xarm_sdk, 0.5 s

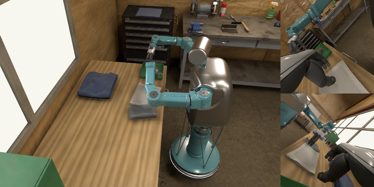R 513 -315 996, 9 44 -89, 16 88 45, 51, tips 15 14 124, 21 80 126, 4 80 125. L 439 -112 950, 0 0 -100, 8 100 0, 37, tips 15 -22 124, 21 -73 125, 4 -74 125. Base. Camera 299 1286 1979, 14 -76 -64, -98 -19 1
right.set_servo_cartesian([512.8, -315.0, 996.1, 153.1, 0.3, 169.4])
right.set_gripper_position(452)
right.move_thumb(15.2, 14.0, 124.4)
right.move_index(21.5, 80.0, 125.8)
right.move_middle(4.1, 80.2, 125.3)
left.set_servo_cartesian([439.1, -111.8, 950.3, 179.7, 0.2, 175.4])
left.set_gripper_position(327)
left.move_thumb(15.3, -21.6, 124.0)
left.move_index(21.1, -73.2, 125.3)
left.move_middle(4.2, -73.9, 125.0)
base.move(0.0, 0.0, 0.0)

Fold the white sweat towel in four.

right.set_servo_cartesian([503.5, -312.6, 982.2, 141.5, 0.1, 173.9])
right.set_gripper_position(456)
right.move_thumb(15.3, 13.8, 124.3)
right.move_index(21.4, 80.2, 125.8)
right.move_middle(4.1, 79.5, 125.3)
left.set_servo_cartesian([428.2, -153.6, 891.6, 179.8, 0.1, 174.9])
left.set_gripper_position(337)
left.move_thumb(15.1, -19.9, 124.0)
left.move_index(21.1, -73.7, 125.2)
left.move_middle(3.7, -73.2, 125.0)
base.move(0.0, 0.2, 0.0)
